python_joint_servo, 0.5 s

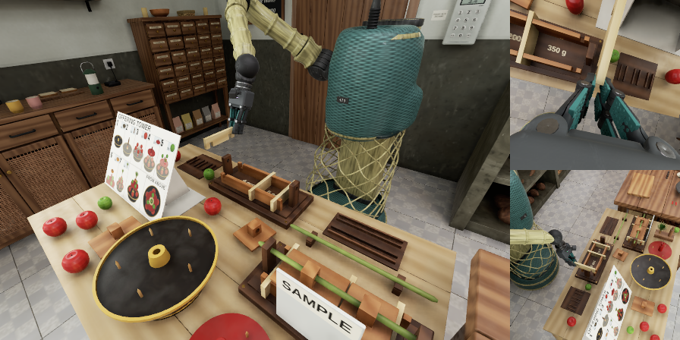R joints 136 33 41 117 96 48 64, 732 -128 186, 38 6 -92, 16 -99 1, 11. Torso joints 521. Base. Camera 1211 587 540, -52 -66 -54, -76 64 -5
arm.servo_j([2.382, 0.583, 0.722, 2.043, 1.670, 0.831, 1.112])
arm.gripper.move(0.011)
torso.move(0.521)
base.move(0.000, 0.000, 0.000)

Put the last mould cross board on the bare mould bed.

arm.servo_j([2.260, 0.454, 0.712, 2.058, 1.474, 0.745, 1.365])
arm.gripper.move(0.000)
